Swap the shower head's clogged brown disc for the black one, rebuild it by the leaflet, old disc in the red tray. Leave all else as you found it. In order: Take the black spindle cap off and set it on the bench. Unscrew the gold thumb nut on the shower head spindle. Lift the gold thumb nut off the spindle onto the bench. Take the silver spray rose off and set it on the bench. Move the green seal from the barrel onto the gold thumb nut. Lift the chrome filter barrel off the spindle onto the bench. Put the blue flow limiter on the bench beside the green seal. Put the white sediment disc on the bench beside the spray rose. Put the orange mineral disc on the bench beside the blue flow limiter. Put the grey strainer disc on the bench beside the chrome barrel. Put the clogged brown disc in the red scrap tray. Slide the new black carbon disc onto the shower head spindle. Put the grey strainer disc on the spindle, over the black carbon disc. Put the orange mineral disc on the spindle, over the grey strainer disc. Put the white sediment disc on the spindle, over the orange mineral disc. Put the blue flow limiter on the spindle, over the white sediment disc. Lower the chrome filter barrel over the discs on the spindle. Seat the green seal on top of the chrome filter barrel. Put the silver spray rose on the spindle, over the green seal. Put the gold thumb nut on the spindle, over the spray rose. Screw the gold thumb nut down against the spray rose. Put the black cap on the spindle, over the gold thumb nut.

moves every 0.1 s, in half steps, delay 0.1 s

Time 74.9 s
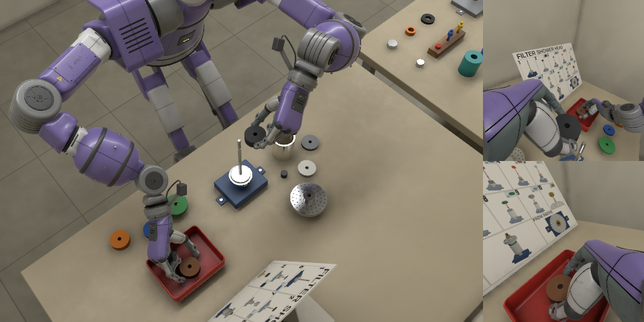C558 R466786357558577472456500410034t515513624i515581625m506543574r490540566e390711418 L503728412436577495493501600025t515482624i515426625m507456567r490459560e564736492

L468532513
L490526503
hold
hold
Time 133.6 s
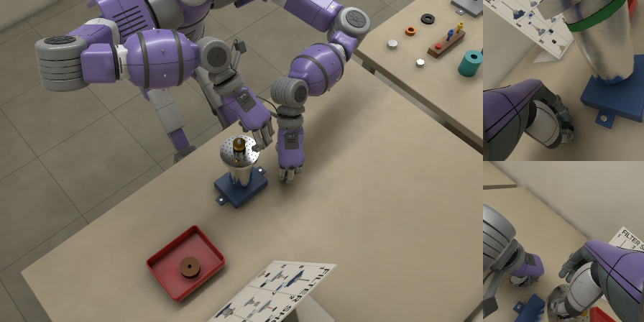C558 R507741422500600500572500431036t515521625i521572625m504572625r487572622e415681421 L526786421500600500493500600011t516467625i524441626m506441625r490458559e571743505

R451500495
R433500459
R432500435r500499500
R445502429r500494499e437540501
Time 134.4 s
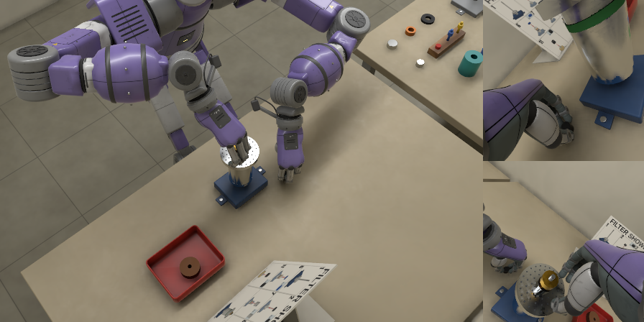C558 R496741412500600500572500431036t515521625i521572625m504572625r487573622e402687421 L525786421500600500493500600011t516467625i524441626m506441625r490458559e571743505

R512500512
hold
hold
R532500513
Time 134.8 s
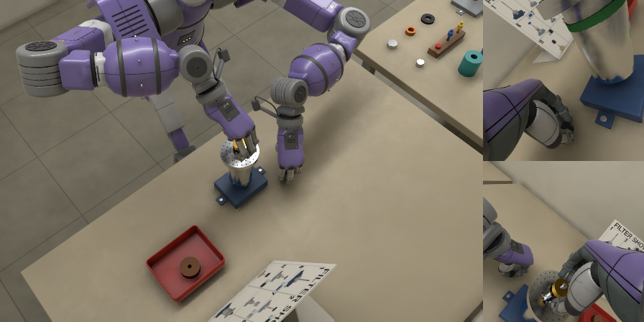C558 R497741413500600500572500431036t515521625i521572625m504572625r487573622e404686421 L525786421500600500493500600011t516467625i524441626m506441625r490458559e571743505

R561500529
R551500545e561480499
R522500551e533488501
R482500529
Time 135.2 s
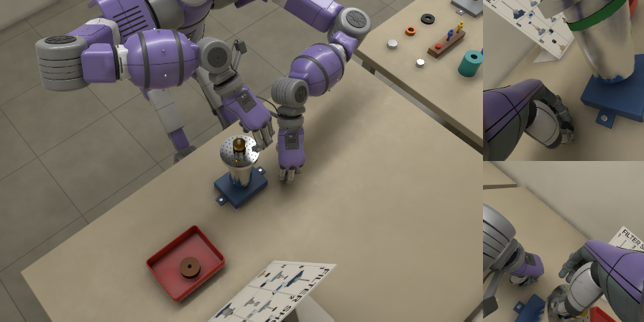C558 R506741422500600500572500431036t515521625i521572625m504572625r487573622e415682421 L525786421500600500493500600011t516467625i524441626m506441625r490458559e571743505

R451500495
R433500459
R432500435
R445502429r500494499
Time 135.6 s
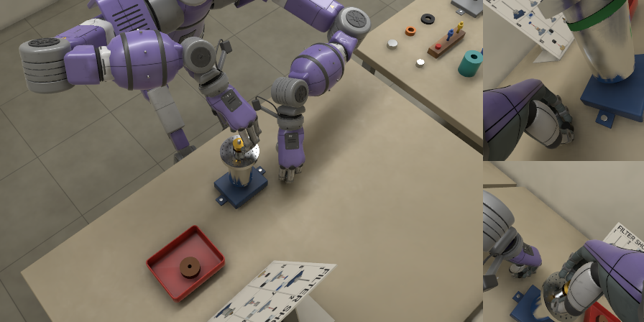C558 R495741416501600500573499431040t515521625i522575626m505577626r487574622e401686422 L526786421500600500493500600011t516467625i524441626m506441625r490458559e571743505

R471502440
R513502468
R549502501r500501500e551486488
R568500538e573476489
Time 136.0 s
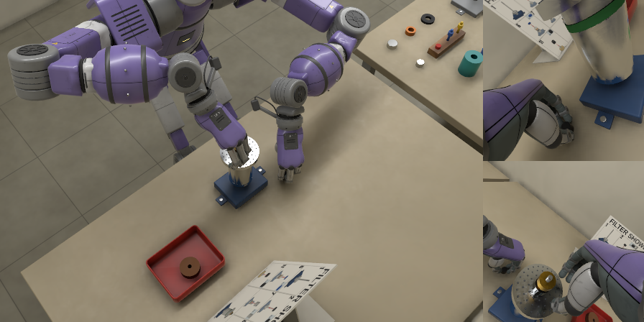C558 R496741409500600500572500431036t515521625i521572625m504572625r488572622e403687421 L525786421500600500493500600011t516467625i524441626m506441625r490458559e571743505

R568500563
R553498573t508506500
R523500561
R482500531t501501500
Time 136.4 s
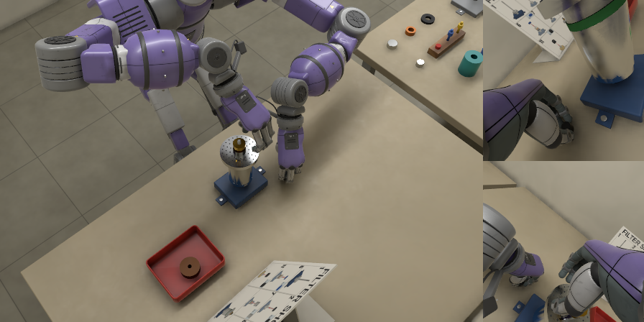C558 R506741422500600500572500431036t515521625i521572625m504572625r488573622e415681421 L526786421500600500493500600011t516467625i524441626m506441625r490458559e571743505

R451500495
R433500459
R432500435r500499500e417546500
R447502431r499494499
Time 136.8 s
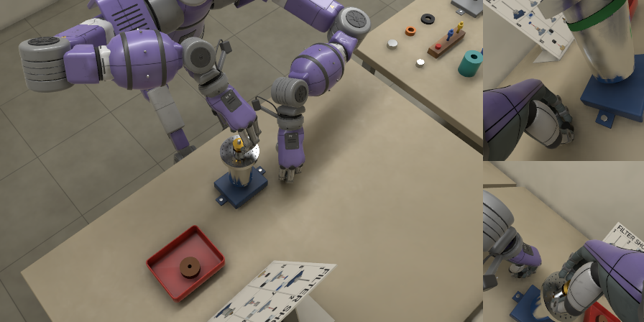C558 R495741416501600500573499431040t515521625i522575626m505577626r488574622e401687422 L526786421500600500493500600011t516467625i524441626m506441625r490458559e571743505

R471504440m499495499r500498500
R513502468m500499500
R549500501
R568500538
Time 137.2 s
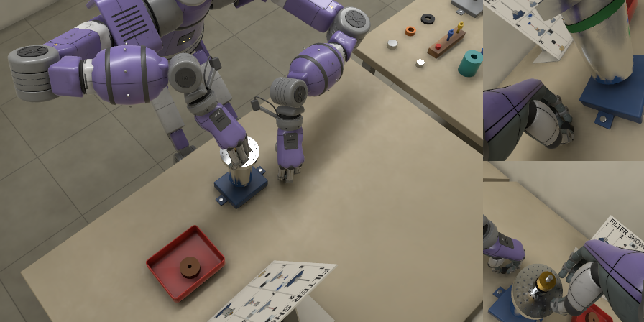C558 R496742409500600500572500431036t515521625i521572625m504572625r488572622e403687421 L525786421500600500493500600011t516467625i524441626m506441625r490458559e571743505

R568500565
R553498573t507506500e565472500
R525500561
R484502529
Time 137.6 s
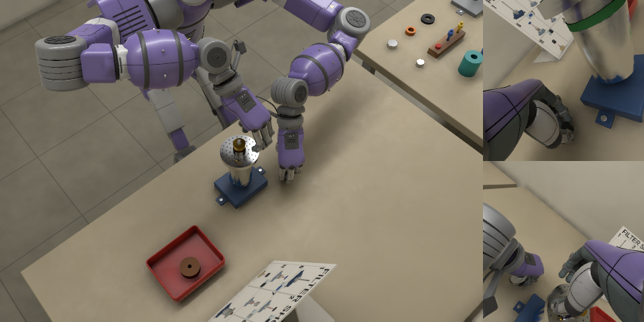C558 R506742422500600500572500431036t515521625i521572625m504572625r488572622e415681421 L526786421500600500493500600011t516467625i524441626m506441625r490458559e571743505

R451500497
R434500461
R432500437
R445502429r499494499
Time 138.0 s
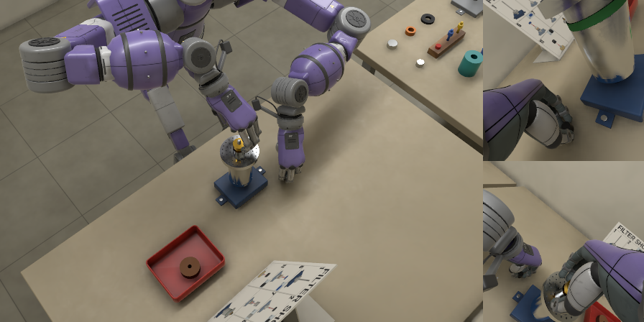C558 R495741416501600500573499431039t515522625i522575626m505577626r488574622e402686422 L526786421500600500493500600011t516467625i524441626m506441625r490458559e571743505

R471502440r500499500e471528498
R514502470
R549500503
R568500538
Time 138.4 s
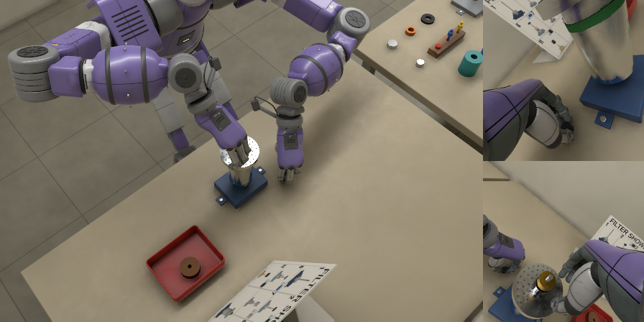C558 R496742409500600500572500431036t515522625i521572625m504572625r488573622e403687421 L525786421500600500493500600011t516467625i524441626m506441625r490458559e571743505

R568500563
R553500569e563472501
R523500559e535484503
R482500529
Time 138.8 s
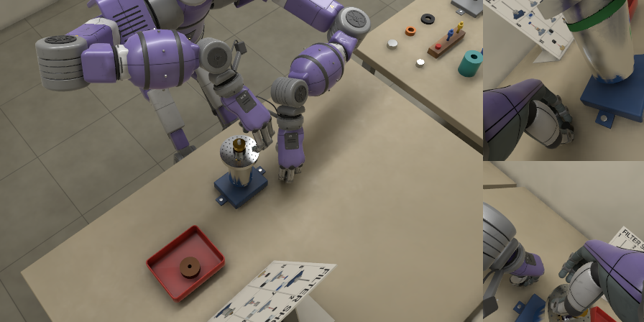C558 R507742422500600500572500431036t515521625i521572625m504572625r488573622e415681421 L526786421500600500493500600011t516467625i524441626m506441625r490458559e571743505

R451500495 Lm500502499
R434500461
R432500435
R445502429r499494499
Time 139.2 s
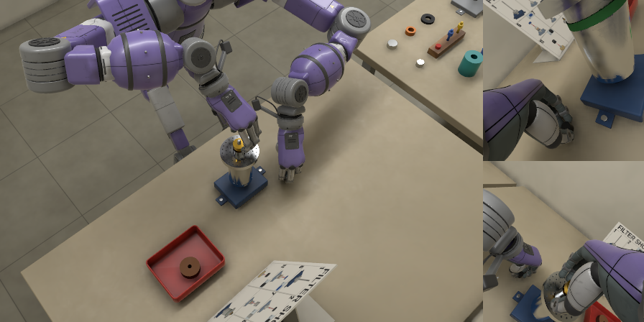C558 R495741416501600500573499431039t515522625i522575626m505577626r488574622e401686422 L526786421500600500493500600011t516467625i524441626m506440625r490458559e571743505

R471504442
R512502486e515502494
R541500528r500501500e545484491
R535500531
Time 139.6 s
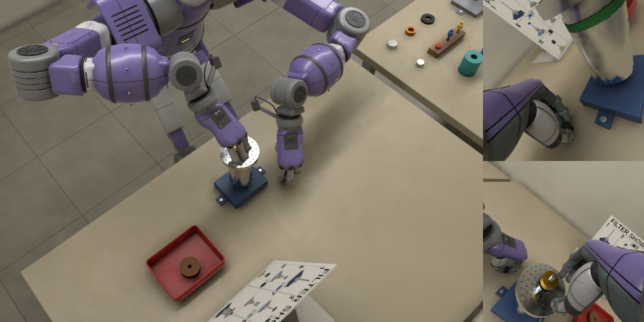C558 R495742412500600500572500431036t515522625i521572625m504572625r487572622e402687421 L525786421500600500493500600011t516467625i524441626m506440626r490458559e570743505

R512500514
hold
hold
R533500515500494500500
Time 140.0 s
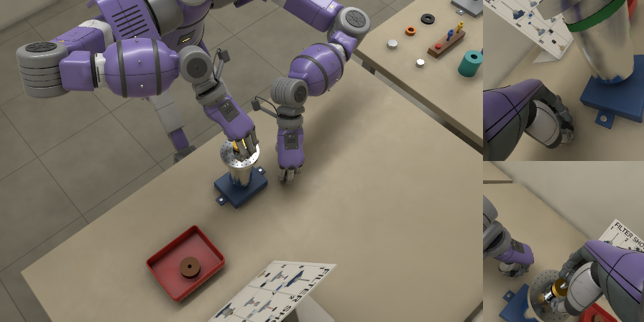C558 R497742414500600500572500431036t515522625i521572625m504572625r487573622e404686421 L525786421500600500493500600011t516467625i524441626m506440626r490458559e570743505

R560500533500486500500
R546500550500484500500
R512498555500484500500
R474498528500482500500
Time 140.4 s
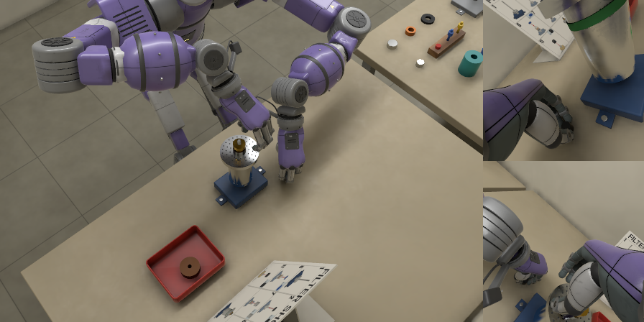C558 R505742423500600500579500439035t515522625i521572625m504572625r487573622e412682421 L525786421500600500493500600011t516467625i524441626m507440625r490458559e571743505

R450500491500482500500
R440502450502484500500e417548500
R444500423502484500500r500499500e423558499
R463502417500484500500
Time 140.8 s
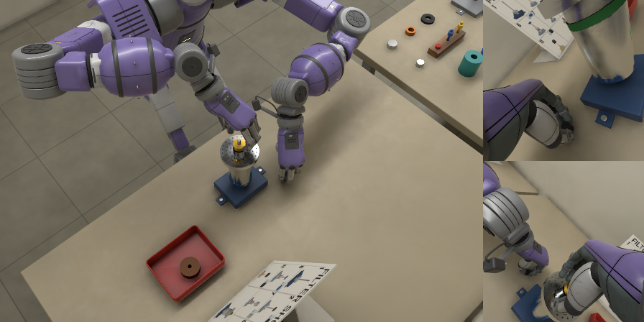C558 R495741415500600500587500450039t515522625i522575626m505577626r488574622e398691421 L526786421500600500493500600011t516467625i524441626m507440625r490458559e571743505

R490502433500484500500
R522502472500484500500
R547500517500484500500
R548500562498484502500
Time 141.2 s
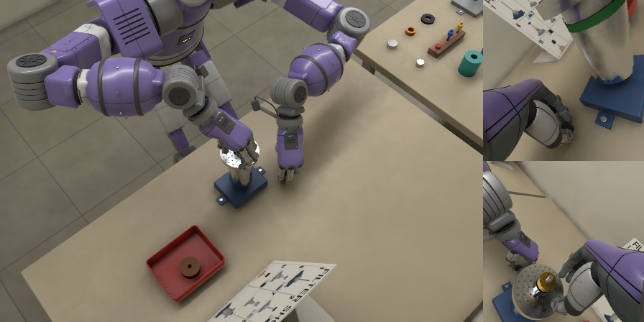C558 R498742409500600500592500462036t515522625i521572625m504572625r487573622e400692419 L525786421500600500493500600011t516467625i524441626m507440625r490458559e571743505

R537500587498482500500
R515498589500482498500
R490500566502484500500
R466500519502484500500
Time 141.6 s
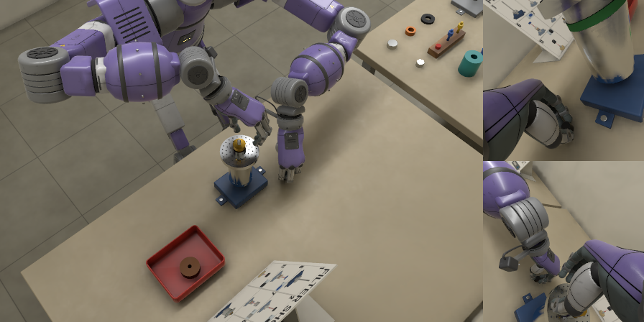C558 R501742426500600500597500474036t515521625i521572625m504572625r487573622e403689420 L525786421500600500493500600011t516467625i524441626m507440625r490458559e571743505

R455500472500484500500e450538502
R462500433500484500500
R478500408502484500500
R496502410500484502500
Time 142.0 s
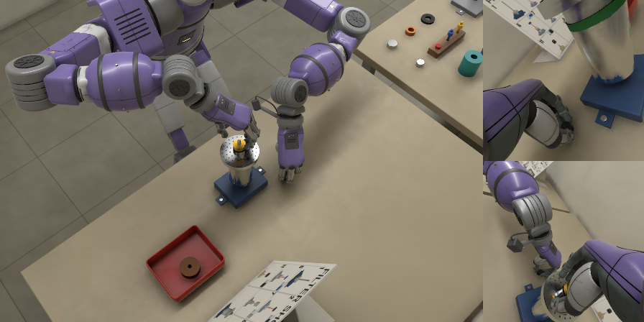C558 R494741414501600500599499487039t515522625i521574626m505576626r488574622e396696420 L525786421500600500493500600011t516467625i524441626m507440625r490458559e571743505

R516502433500484502500 Li499503498
R532502485500484500500
R536500535498484500500
R521498574498484500500
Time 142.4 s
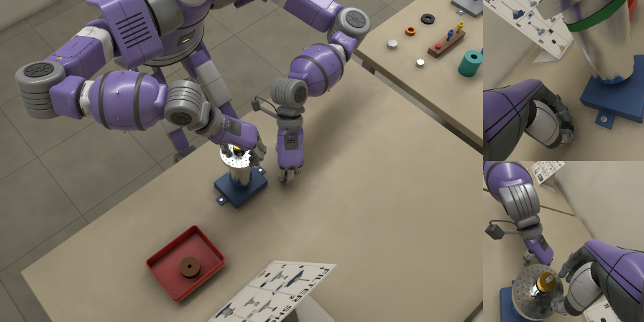C558 R500742410500600500600500499036t515522625i521572625m504572625r487573622e402696417 L525786421500600500493500600011t516467625i524441625m506440625r490458559e571743505

R502500593500484500500
R481500590502484500500e477504506
R465500560500484500500
R460500504500484500500
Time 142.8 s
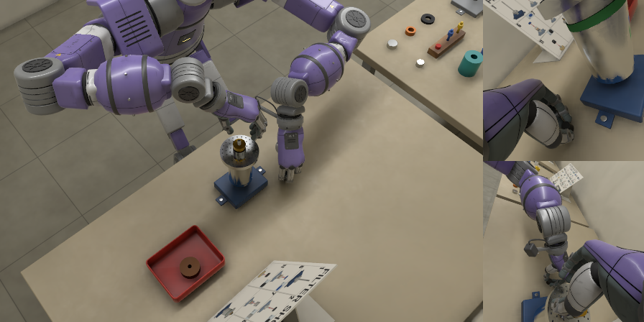C558 R496742426500600499599500512036t515521625i521572625m504572625r487573622e399696418 L525786421500600500493500600011t516467625i524441625m506440625r490458559e571743505

R467500458502482500500
R492502422502482500500
R514502407500484500500
R532502414500486502500
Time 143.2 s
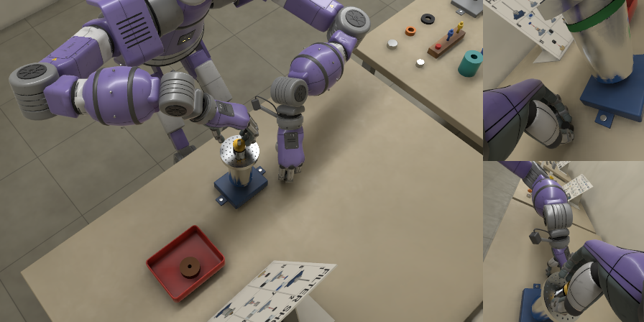C558 R494742413500600500597500525038t515522625i521574626m505576626r488574622e399700417 L525786421500600500493500600011t516467625i524441625m506440625r490458559e571743505

R536502444500484502500
R517500506500484500500
R493500550498486498500
R486498545498492498500
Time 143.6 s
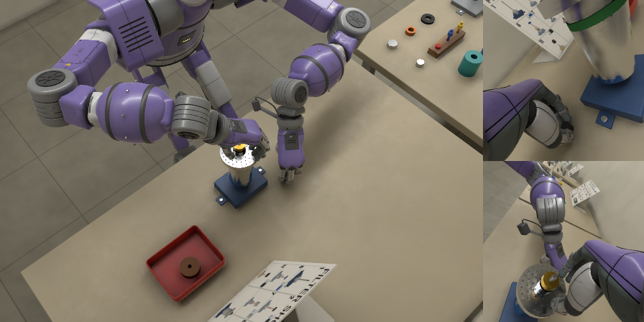C558 R498742412500600500593500536036t515522625i521572625m504572625r487573622e404700415 L525786421500600500493500600011t516467625i524441625m506440625r490458559e571743505

hold
hold
Rt500504500i500497500m500497500r500497500
Rt500506500i500495500m500495500r500494500
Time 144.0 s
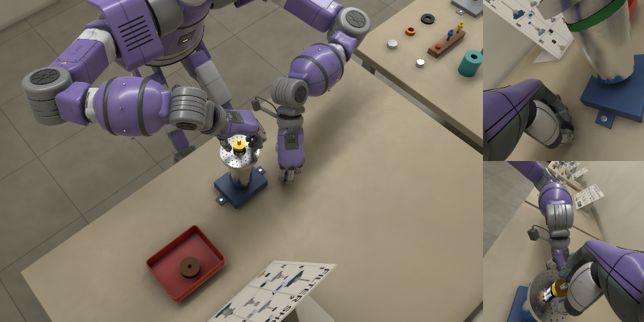C558 R497742414500600500593500537034t515522625i521572625m504571625r488572622e403700415 L525786421500600500493500600011t516467625i524441625m506440625r490458559e571743505

Ri500495500m500495500
Rt499505500i500495500m500495500r500494500
Rt500501500i500498500m500498500r500496500
Rt500508498i500497499m500499499r500496500 Li499502500m499504498
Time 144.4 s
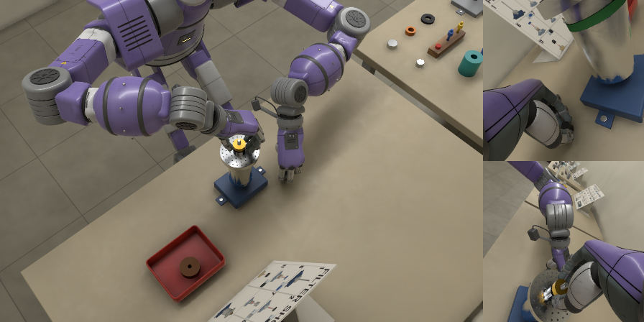C558 R497742414500600500593500537025t515526625i521566626m504566626r488565622e403700415 L525786421500600500493500600011t516467625i524441625m506440625r490458559e571743505

Rt501517495i500493498m500497498
Rt502526491i499488496m500495497
R502500500500506500500t502526491i499487496m500494498
R504500499500540500500t502526490i499486495m500494498e483492509
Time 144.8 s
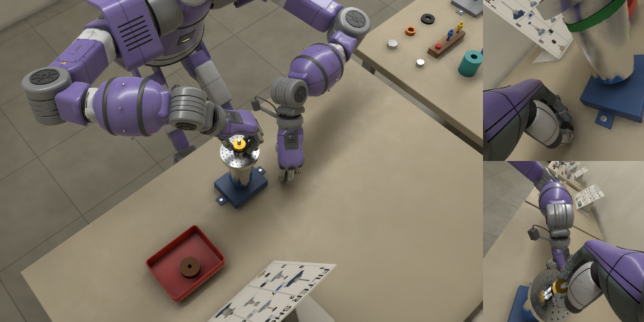C558 R497742414500600500593500536021t516529624i521565625m504565624r488563622e403700416 L525786421500600500493500600011t516467625i524441625m506441625r490458559e571743505

R504498499500576500500 Li500503499m500503499
R502498500500590500500
R504498497500590500500i499488496m500492497
R503498495498590500500
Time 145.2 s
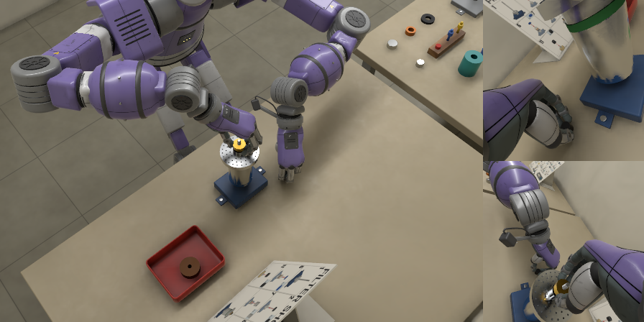C558 R497742414499600501597501477021t511530623i521564624m504567625r488563622e399692420 L525786421500600500493500600011t516467625i524441625m506441625r490458559e571743505

R501498494498594498500t509525491
R501498492498580498500
R499498492498542498500
R499498492498514500500t512525491m501490497
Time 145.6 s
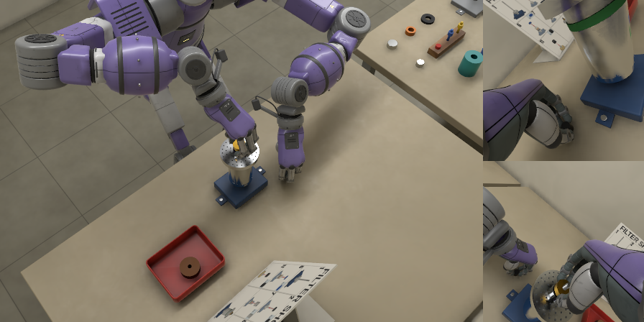C558 R497742415500600500573500432020t509530623i522563624m503567625r488563622e404682423 L525786421500600500493500600011t516467625i524441625m506441625r490458559e571743505

hold
Rt513525491
Rt508514496i499494498m500494498
Rt500501500i500499500m500499500 Lt499494498
Rt499499500i500501500m500501500r500501500
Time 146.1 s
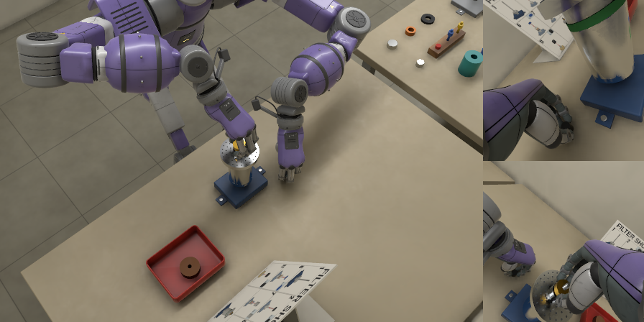C558 R497742414500600500573500432021t510529623i523563624m504567625r488563622e405682423 L525786421500600500493500600011t516467625i524441625m506441625r490458559e571743505

Rt500499500i499502500m500502500r500502500
Rt500499500i499502500m500503500r500503500
Rt500499500i500502500m500504500r500504500
Rt502494500i500506500m500504500r500509500
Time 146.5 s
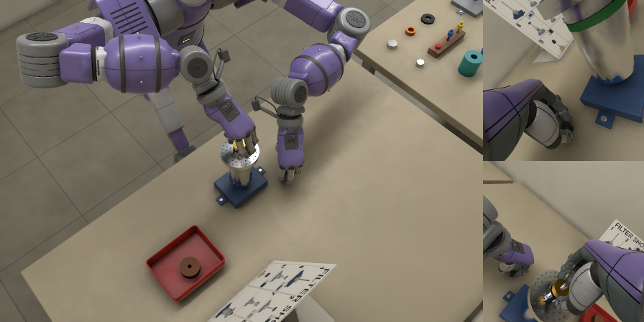C558 R497742414500600500572500431027t509526624i522567625m504570625r487566622e404682423 L525786421500600500493500600011t515467624i524441625m506441625r490458559e571743505

Rt504493500i499507500m500502500
Rt504496500i499504500
Rt503499501i499501501
hold
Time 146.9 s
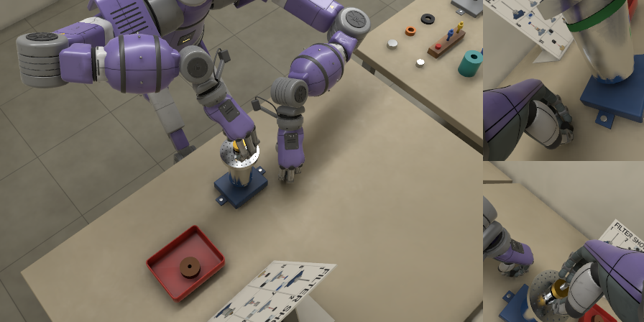C558 R497742413500600500572500431036t514521624i521572625m504572625r487573622e404682423 L525786421500600500493500600011t515467624i524441625m506441625r490458559e571743505

Rt501500500
Rt501500500 L500490500
L500468500e503478495
R500488500e498502498 L498444498e505464491
R500464500 L492418499e502456484
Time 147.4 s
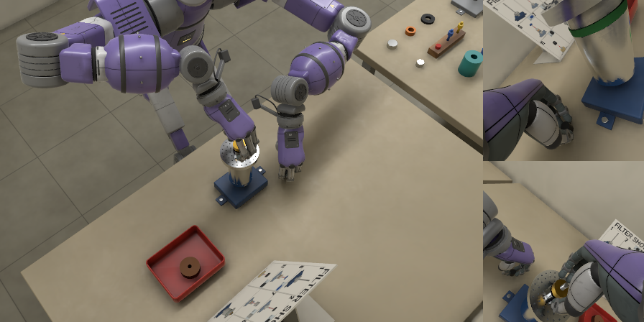C558 R497741414500600500572500431036t515521624i521572626m504572625r487573622e404682423 L525782421500600500493500600011t515467624i524441625m506441625r490458559e571739504

R493446497502500498500 L486406498e499452478
R483438494505500495500 L479402495e492448471
R465450485513502490500 L473404492e485448466
R441476470519502481500 L464406489e478446461
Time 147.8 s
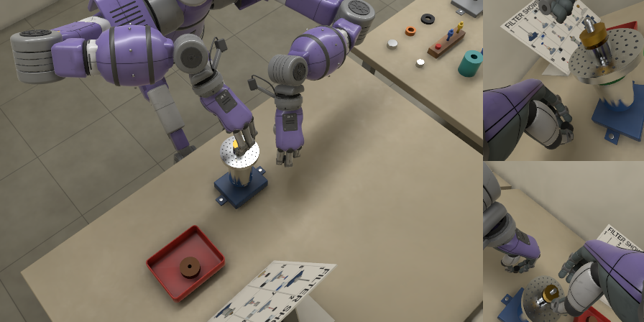C558 R495730413503600503572500431036t515521625i521572626m504572625r487573622e398683425 L522761420500600500493500600011t515467624i524441625m506441625r490458559e570728498

R423498461523502476500 L460410490e471446458
R415506458526502474500 L456410488e467444458
R417506460526502474500 L456410488e466444463
R419504462526502474500 L458410490e462440465
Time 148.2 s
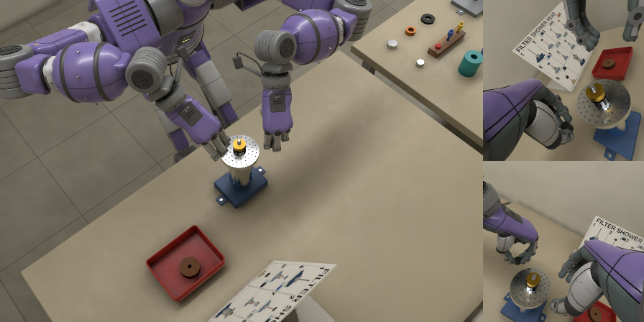C558 R479729405521596520571500429036t515521625i521572626m504572625r487573622e377701429 L513741418500600500493500600011t515467624i524441625m506441625r490458559e563716489

R419504462526502474500 L452426487
R419506460526502474500 L435456484
R426508463523500476500 L437492483
R435506469521500481500 L458520490
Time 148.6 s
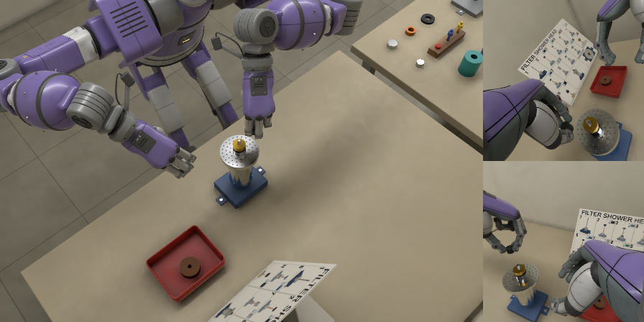C558 R462729397539584538570499428036t515521625i521572626m504572625r487573622e366716436 L501728415500600500493500600011t515467624i524441625m506441625r490458559e554708481

R457504480514502486500 L485528496
R480502491507502493500 L498518500
R496500499502500500500 L500506500
hold
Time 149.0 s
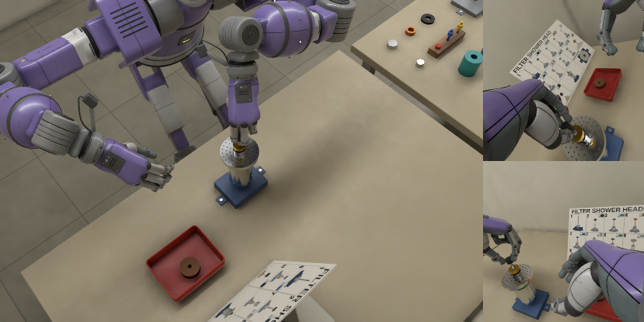C558 R455730394547576545569500428036t515521625i521572626m504572625r487573622e364719438 L497732414500600500493500600011t515467624i524441625m506441625r490458559e553711480

hold
Lt501494499
L498504500
L498508500
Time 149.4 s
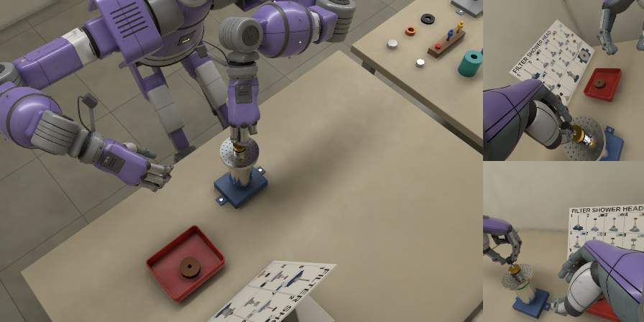C558 R455730394546577545570500428036t515521625i521572626m504572625r487573622e365719438 L497733414500600500493500600011t515467625i524441625m506441625r490458559e553711480

L498510500
L500510500
L500510500
hold
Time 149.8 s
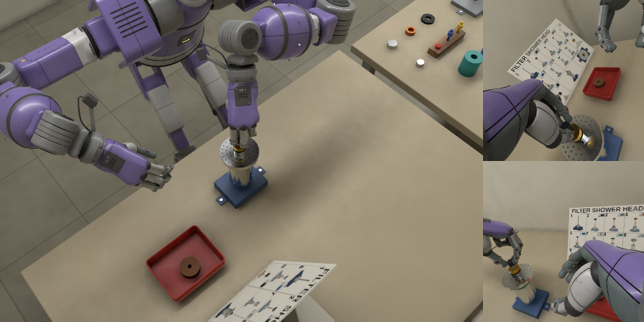C558 R455730394546577545570500428036t515521625i521572626m504572625r487573622e365719438 L497735414500600500493500600011t515467625i524441625m506441625r490458559e553712480

hold
hold
L500504500t501489497i499505499m500505498
L500506500t502483494i498508498m500508497
L500506500t502481493i498509497m500509496r500500498
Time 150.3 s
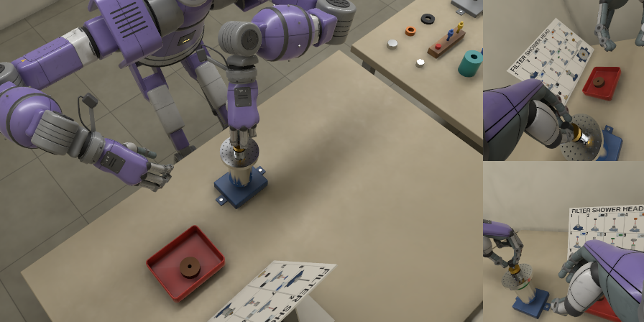C558 R455730394546577545570500428036t515521625i521572626m504572625r487573622e365719438 L497736414500600500493500600010t516466625i524441625m506441625r490458559e553713480

Lt502481493i498510496m500510496
L500504500r499499498
L500506500
L500508500
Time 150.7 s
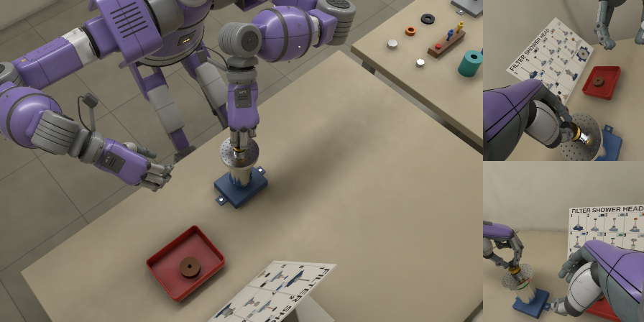C558 R455730394546577545570500428036t515521625i521572626m504572625r487573622e365719438 L497736414500600500493500600008t516465624i524442625m506441625r490457557e553713480

L500510500
L500512500
L500514500
L500516500
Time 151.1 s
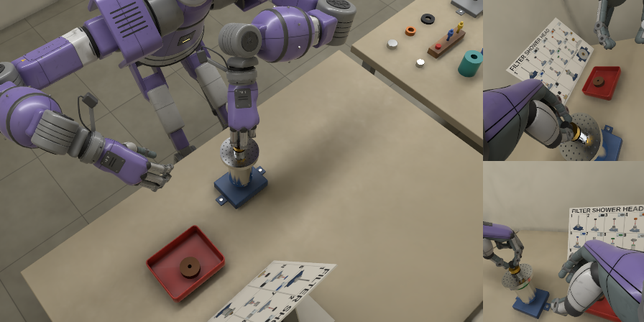C558 R455730394546577545570500428036t515521625i521572626m504572625r487573622e365719438 L497737414500600500493500600008t516466624i524442625m506441625r489457556e553713480

hold
L500514500
hold
R502500498
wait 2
L500506500
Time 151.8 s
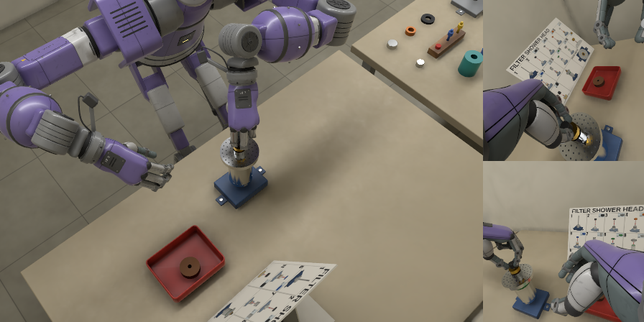C558 R455730394546577545570500428036t515521625i521572626m504572625r487573622e365719438 L497737414500600499493501600008t516466624i524443625m506442625r489457556e554714480

L500500500
L500496500t500481493i498509497r500500499
L500494500
hold
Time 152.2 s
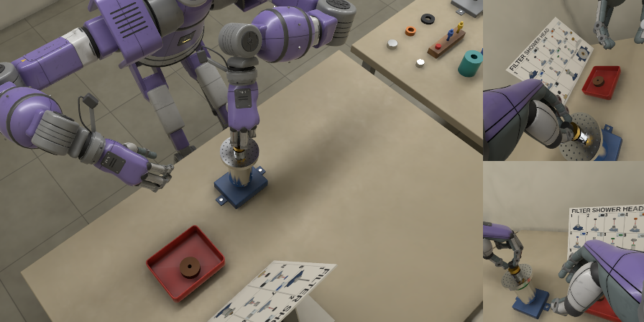C558 R455730394546577545570500428036t515521625i521572626m504572625r487573622e365719438 L497736414500600500493500600009t516466624i524442625m506441625r489457556e553713480

hold
Lt500486496i498507498m500507497
Lt500495499i499502499m500502499
Lt500501500i500499500m500499500
Li500499500m500499500
Lt500501500i500498500m500498500
Lt500502500i500498500m500498500
Lt500505499i500494499m500494499r500501502
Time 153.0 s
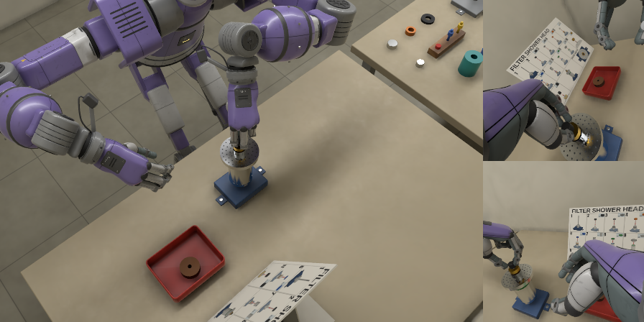C558 R455730394546577545570500428036t515521625i521572626m504572625r487573622e365719438 L497736414500600500493500600014t515468625i524440626m506439626r489457555e553713480

Lt500506500i500493500m500494500r500501505
Lt500504500i500495500m500495500
Lr501501505
L500496500r501501505
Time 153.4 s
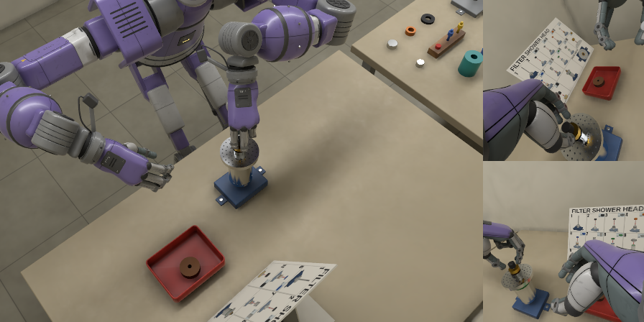C558 R455730394546577545570500428036t515521625i521572626m504572625r487573622e365719438 L497736414500600500493500600025t515473624i524433625m506433626r489458560e553713480

L500478502r500501505
L505460505r500501504e501470506
L523462519496494511500
L542480534493488523500
